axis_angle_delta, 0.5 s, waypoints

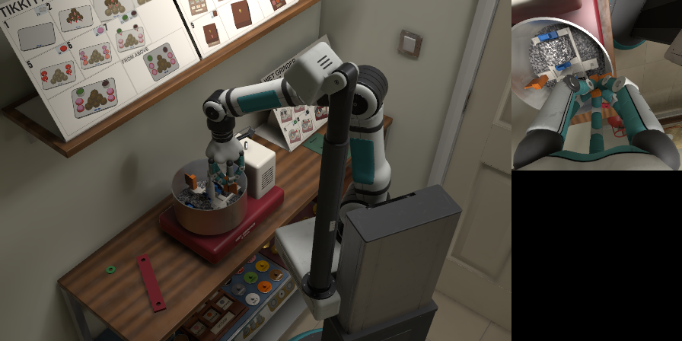R 351 287 1115, -8 -3 -100, -79 61 5, 11, tips 0 -13 146, 13 -4 146, 8 11 146, -8 11 146, -14 -5 147. Base. Camera -832 675 2286, 68 -28 -68, -37 -93 0

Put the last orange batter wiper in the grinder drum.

position: -0.1 0.1 -4.2; rotation: 0.67 0.16 0.72 0.6; gripper: 0.0; thumb: 0.0 1.5 -0.9; index: -2.2 0.5 -1.5; middle: -1.5 -1.6 -1.5; ring: 1.3 -2.1 -1.6; little: 2.4 0.9 -1.7
base: 0.0 0.0 0.0
